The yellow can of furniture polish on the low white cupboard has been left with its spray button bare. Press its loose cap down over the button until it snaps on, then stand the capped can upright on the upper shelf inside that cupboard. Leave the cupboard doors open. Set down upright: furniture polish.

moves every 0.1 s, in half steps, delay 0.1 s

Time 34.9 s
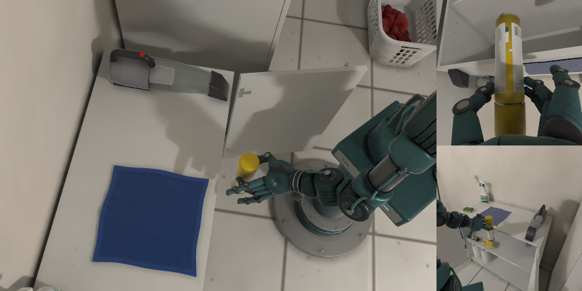C566 R542782350427558537455500411050t500465644i535578645m512533646r488533647l465587641

R515608486
R512608491502498501500
R503606502
R494608515500496500500
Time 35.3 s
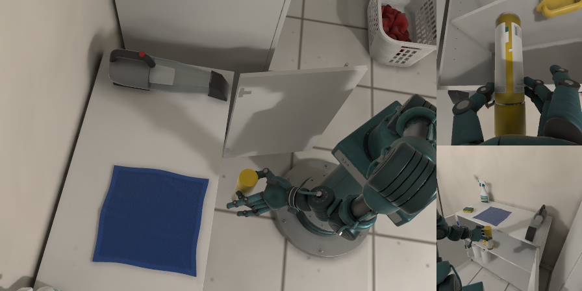C566 R544805347427557538454500411050t500465644i535578645m512533646r488533647l465587641

R481602528
R472598537500496500500
R466588543
R463576544
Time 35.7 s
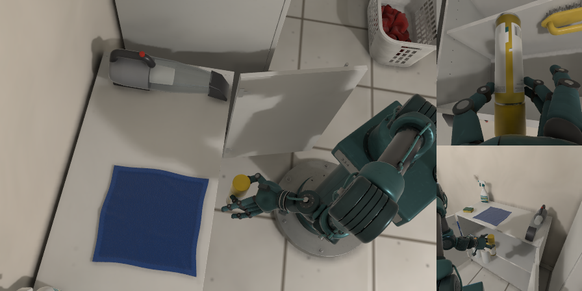C566 R540829353426557536456501410050t500465644i535578645m512533646r488533647l465587641

R468556535498498499500
R478536526
R490516513
hold
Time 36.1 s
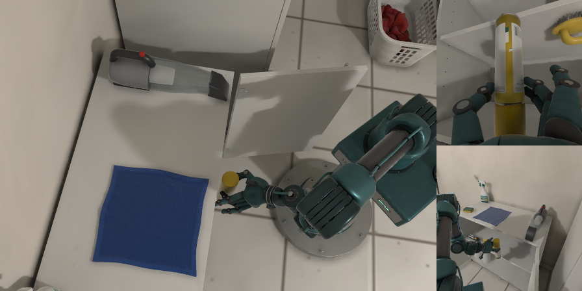C566 R535839359426558535457500410050t500465644i535578645m512533646r488533647l465587641

hold
hold
R482506508
R462514515
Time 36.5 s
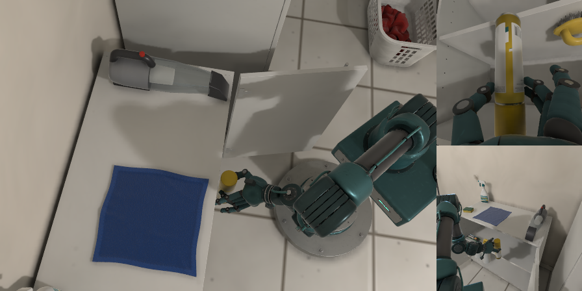C566 R534840360426558535457500410050t500465644i535578645m512533646r488533647l465587641

R440524523
R430528525
R423528530
R426526529499498502500
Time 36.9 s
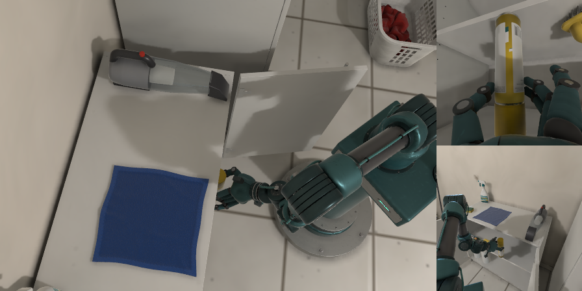C566 R521845364426558535457500410050t500465644i535578645m512533646r488533647l465587641

R432526526
R444528521
R463526513500500500500
R479522509
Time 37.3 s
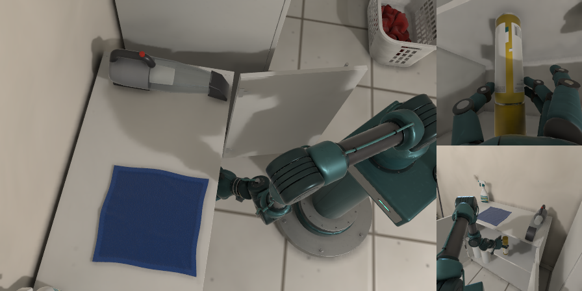C566 R509850369426557535458500409050t500465644i535578645m512533646r488533647l465587641

R492522502
R499522502
R500514500
hold
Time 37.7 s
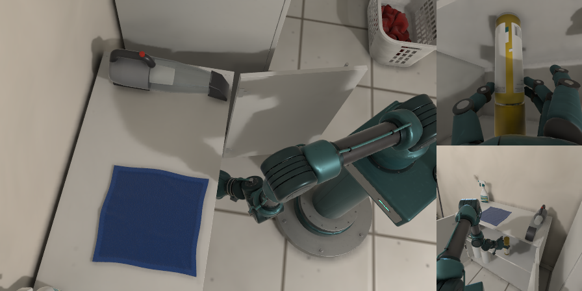C566 R506855370426557535458500409050t500465644i535578645m512533646r488533647l465587641

hold
Rt500512498m500490499r500490499
Rt500501500m500499500r500499500
Rt500499500m500501500r500501500
hold
Rt500499500m500501500r500501500
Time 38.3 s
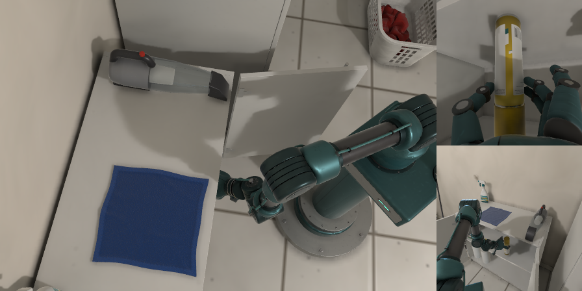C566 R506856370426557535458500409054t500463644i535578645m512535647r488535647l465587641

Rm500501500
Rt500496500m500504500r500504500
Rt500495500
Rt500496500
Rt500498500i500512494l500507495
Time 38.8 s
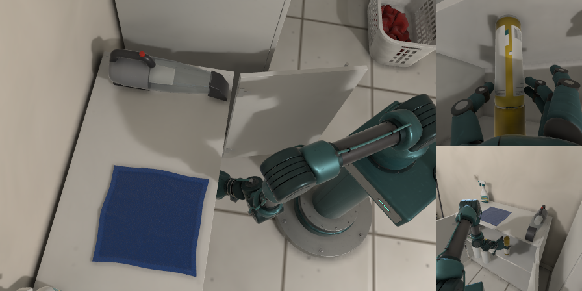C566 R506856370426557535458500409059t500461644i535578645m512538647r488538647l465587641

R507500495t500497500i500517491m500503500r500503500l500508494
R520496489t500494500i500519488m500506500r500506500l500508494
R540490482t500491500i500511492m500509500r500509500l500509493
R556484475t500489500i500505496m500511500r500511500l500508494
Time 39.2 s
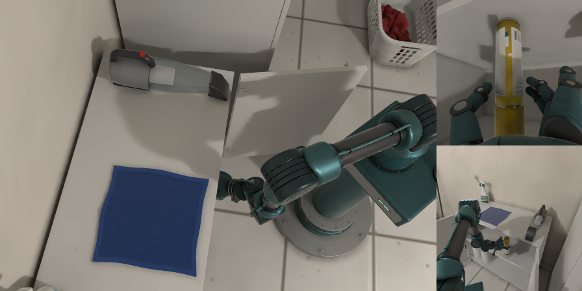C566 R509855369426557535458500409067t500457644i535596635m512542647r488542647l465595635

R569476473t500488500m500511500r500511500l500506495
R573468470i500504497
R572460472i500504496
R567454476i500504496
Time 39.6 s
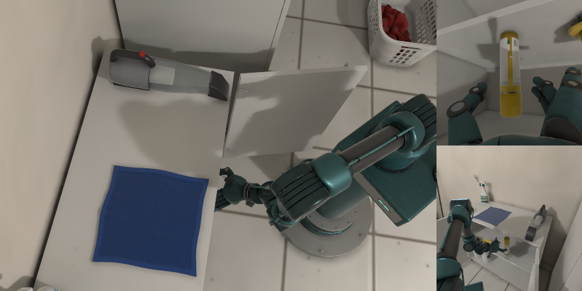C566 R523850363426557534458500409089t500446644i535599633m512553647r488553647l465602630

R556456484
R538464490
R522476494
R511488497
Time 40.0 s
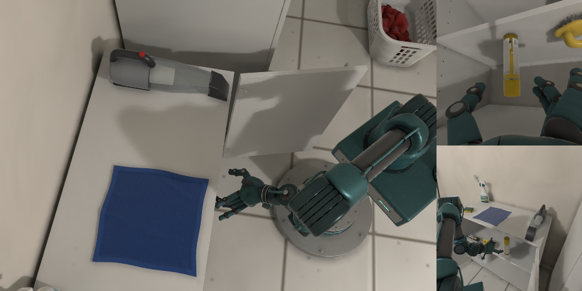C566 R533841360426557534458500409092t500444644i535602629m512554647r488554647l465602629

hold
hold
hold
hold
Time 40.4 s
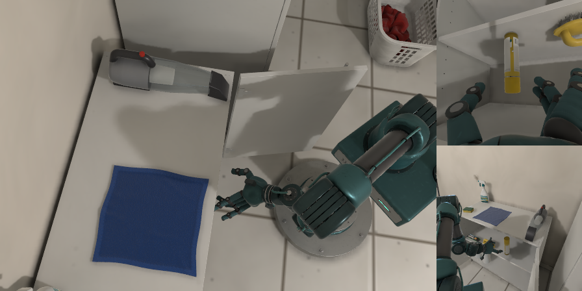C566 R534841360426557535458500409092t500444644i535602629m512554647r488554647l465602629

hold
hold
hold
hold
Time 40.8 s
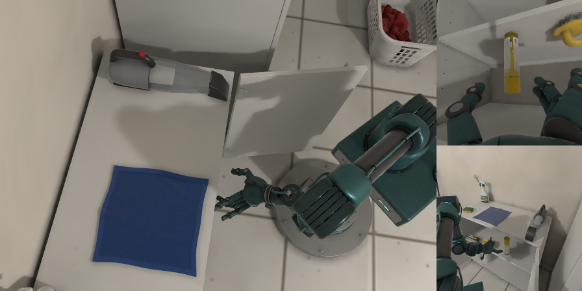C566 R534841360426557535458500409092t500444644i535602629m512554647r488554647l465602629

hold
hold
hold
hold
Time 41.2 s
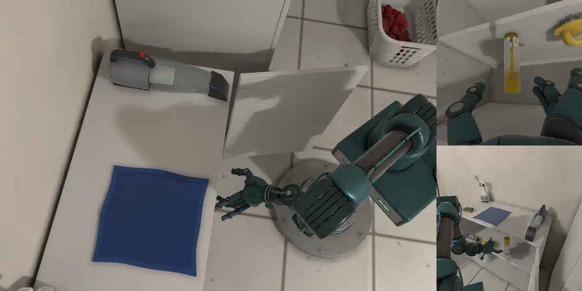C566 R534841360426557535458500409092t500444644i535602629m512554647r488554647l465602629

done
